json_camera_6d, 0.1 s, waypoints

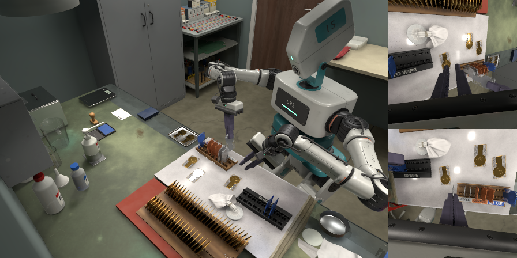R 160 30 1184, 9 91 41, -60 -28 75, 1. L 204 142 1049, -35 46 82, -68 -72 12, 16. Base. Camera 942, -3 -80 -60
{"right": {"position": [0.160, 0.030, 1.184], "rotation": [-0.796, 0.312, -0.518, -0.599, -0.282, 0.750], "gripper": 0.001}, "left": {"position": [0.204, 0.142, 1.049], "rotation": [-0.641, 0.519, -0.565, -0.685, -0.720, 0.116], "gripper": 0.016}, "base": [0.000, 0.000, 0.000]}

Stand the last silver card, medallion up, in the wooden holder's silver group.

{"right": {"position": [0.163, 0.029, 1.190], "rotation": [-0.731, 0.342, -0.590, -0.681, -0.420, 0.600], "gripper": 0.000}, "left": {"position": [0.204, 0.142, 1.049], "rotation": [-0.643, 0.522, -0.561, -0.683, -0.722, 0.111], "gripper": 0.016}, "base": [0.000, 0.000, 0.000]}
